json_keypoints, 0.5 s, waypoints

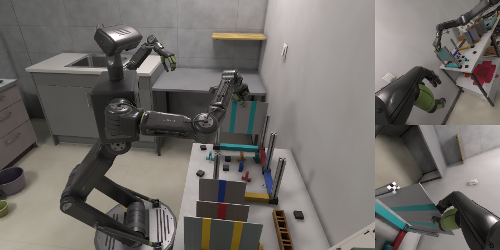R 613 20 280, 47 -8 -88, 26 96 5, 0, tips 15 39 124, 24 52 125, 6 53 125, -10 44 56, -21 40 53. L 285 477 335, 22 -27 -94, -60 72 -35, 36, tips 15 -21 124, 24 -73 125, 6 -73 126, -10 -41 66, -22 -39 60. Base. Camera 182 -1022 793, 12 86 -50, 99 -14 0
{"right": {"points": [555.9, 29.6, 385.5, 610.1, 10.4, 279.7, 615.3, 29.7, 280.8], "thumb": [15.4, 39.4, 124.0], "index": [23.8, 51.9, 125.3], "middle": [6.4, 52.5, 125.2], "ring": [-10.0, 43.5, 55.9], "little": [-21.0, 39.6, 52.9]}, "left": {"points": [258.3, 509.4, 448.0, 267.8, 497.6, 325.6, 301.9, 457.1, 345.2], "thumb": [14.8, -21.2, 124.3], "index": [23.5, -72.6, 125.3], "middle": [6.5, -72.7, 125.7], "ring": [-10.1, -40.6, 66.1], "little": [-21.7, -38.7, 59.7]}, "base": [0.0, 0.0, 0.000]}

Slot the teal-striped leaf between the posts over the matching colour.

{"right": {"points": [555.9, 29.7, 309.5, 610.1, 10.4, 203.7, 615.3, 29.7, 204.8], "thumb": [17.3, 56.1, 117.5], "index": [21.9, 43.9, 121.6], "middle": [5.8, 46.2, 121.7], "ring": [-10.1, 42.9, 55.8], "little": [-21.0, 40.7, 52.7]}, "left": {"points": [257.8, 509.4, 448.9, 267.5, 497.7, 326.6, 301.5, 457.2, 346.2], "thumb": [14.6, -21.3, 124.3], "index": [23.5, -72.7, 125.3], "ring": [-10.2, -40.9, 65.7], "little": [-21.4, -38.6, 59.7]}}
